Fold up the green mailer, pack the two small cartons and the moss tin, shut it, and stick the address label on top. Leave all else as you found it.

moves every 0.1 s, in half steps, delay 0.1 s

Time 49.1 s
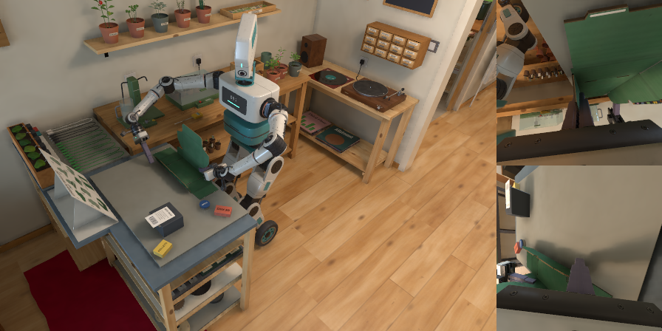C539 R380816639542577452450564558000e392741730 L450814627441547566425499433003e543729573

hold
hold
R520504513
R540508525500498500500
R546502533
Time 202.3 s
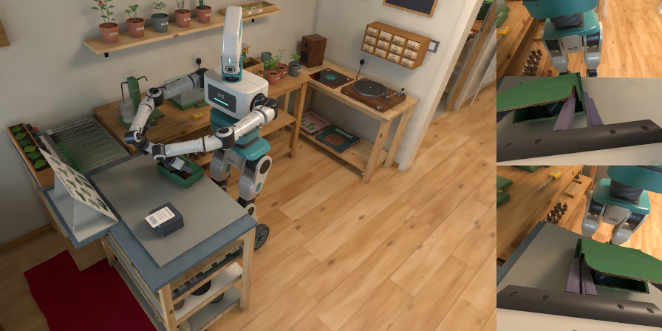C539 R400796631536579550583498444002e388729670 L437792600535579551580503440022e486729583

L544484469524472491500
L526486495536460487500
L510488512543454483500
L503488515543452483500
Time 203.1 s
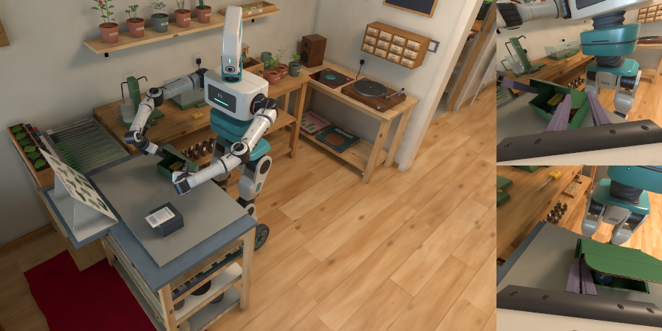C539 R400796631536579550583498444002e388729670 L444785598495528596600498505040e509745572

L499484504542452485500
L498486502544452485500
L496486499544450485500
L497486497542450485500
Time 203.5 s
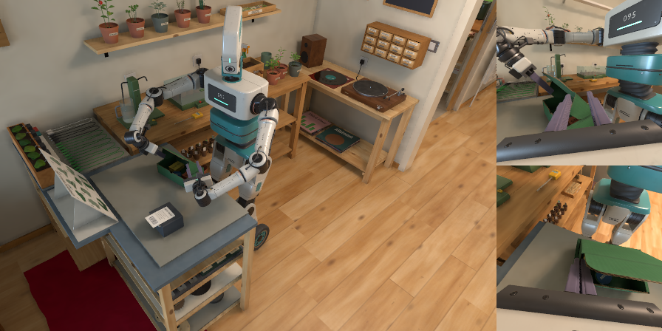C539 R400796631536579550583498444002e388728670 L444782599465502594592482534040e525752570

L499488496543450483500
L499490496545452483500
L499490494544452485500e596512521
L500492490542450485500
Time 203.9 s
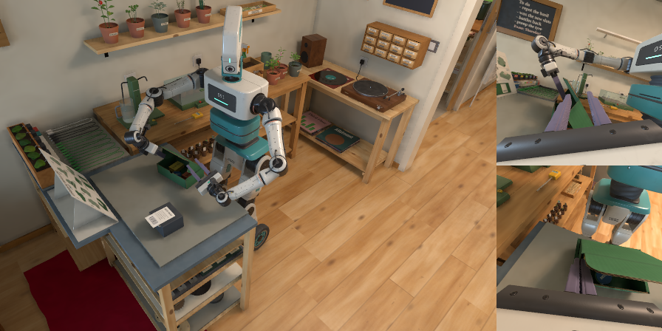C539 R400796631536579550583498444002e388728670 L443779598433481571571456555040e550759573

L498494491540452486500
L491492494536458487500
L477490501527470490500
L459488511513486495500
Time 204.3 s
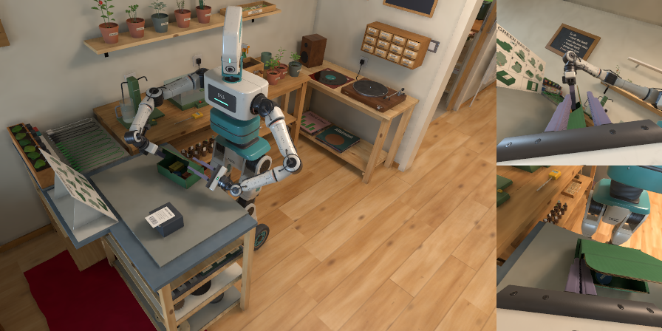C539 R400796631536579550583498444002e388729670 L442777597411474538545433559040e567760579

L449486519504496499500
L447482519
L462488514500500500460
L484496507
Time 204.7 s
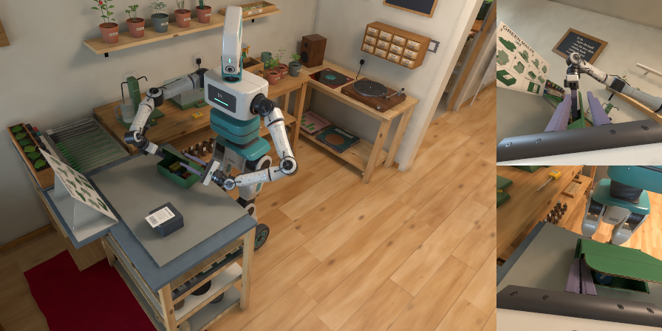C539 R400796631536579550583498444002e388729670 L431774600410473533542430558040e563765580

L498500502
hold
L500500500
hold
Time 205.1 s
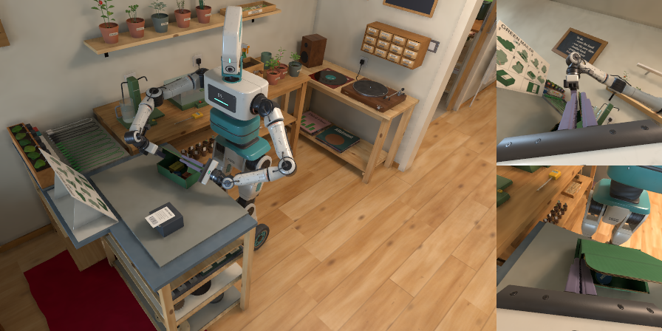C539 R400796631536579550583498444002e388729670 L430774601410473533542430558003e562766580

hold
hold
hold
hold
hold
R500500500500500500520
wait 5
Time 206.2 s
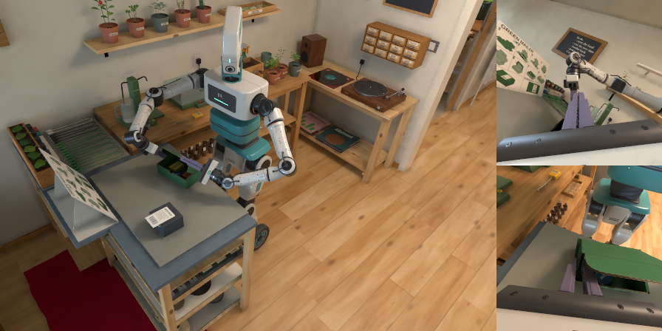C539 R400796631536579550583498444022e388728670 L430774601410473533542430558002e562766580

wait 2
R498496498
R485480486
R470464479500502500540
R454472502499514504540
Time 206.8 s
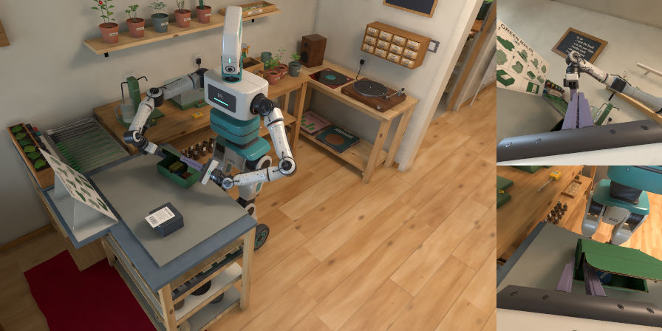C539 R398794630536579550583498444022e389728669 L430774601410473533542430558002e562766580

R447486529498526510540 L498502498502500498500
R465494527499544514540e447476572 L495508495512500490500
R495498511498558518540 L494514490527500481500
R507500504498562520540 L492518488537498473500
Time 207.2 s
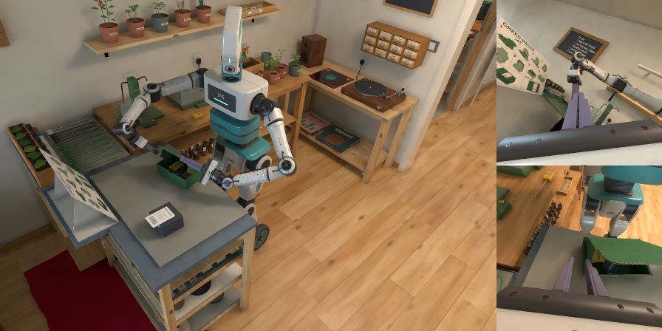C539 R389790633540582541569502428038e383724676 L430774600409475532540427555002e562765580

R507500504498562520540 L490524488544498467500
R507500506498564518539 L492528488549500462500e504474482
R505498503498564518500 L494530490554502461500e501468478
R503498505498564520500 L493534492556500457500e498466479
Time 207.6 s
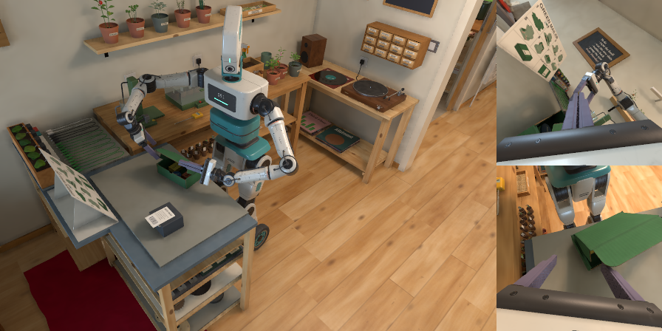C539 R391790634541589519527508404118e374720695 L428779598404487525520406528002e563762578

R503498505498564520500 L495534495559500456500
R503500507498564518500 L498534498559500456500
R501500504498562518500e496476556 L500536500559500456500
R508500500498562518500 L503534503556502457500
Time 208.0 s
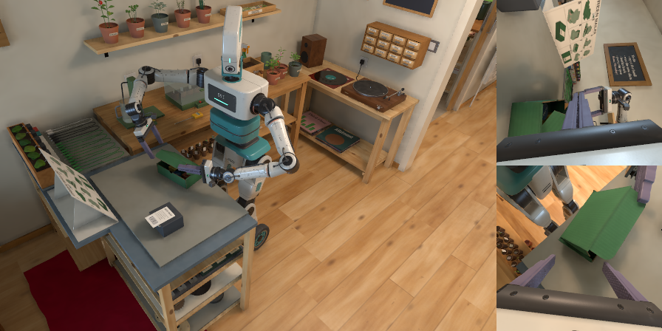C539 R392790635530595497472506404118e371714713 L427787596404509525485403479002e561751572

R523500491498556518500 L505530505554502459500
R552506466500534510500 L505528507552500460500
R583512440500512502500 L507524508547500463500
R595514429500502500500 L507520508539500470500
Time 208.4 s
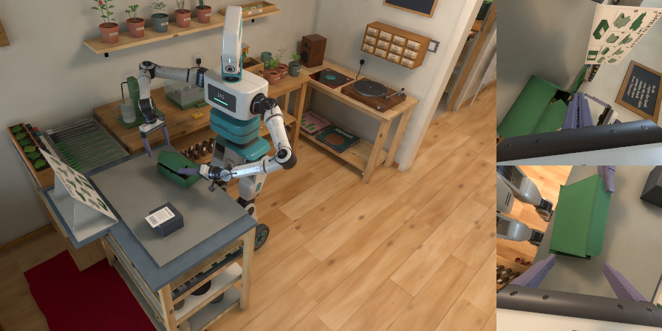C539 R400791630517598488442500419118e372712708 L428794598409526532460428444002e553737565

R593514432e523494405 L507516506532500474500
R578510443 L503508503520500484500
R556506457498500500460
R529502478498500500460
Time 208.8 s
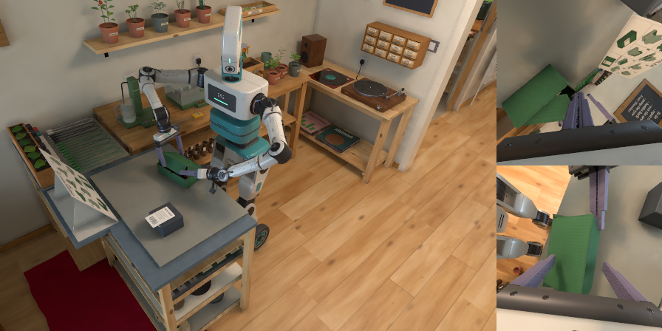C539 R417793618517598488442500419118e376711693 L429796598413532538451446432002e548731564

R508500493500500500460
hold
R500500500500500500473
hold
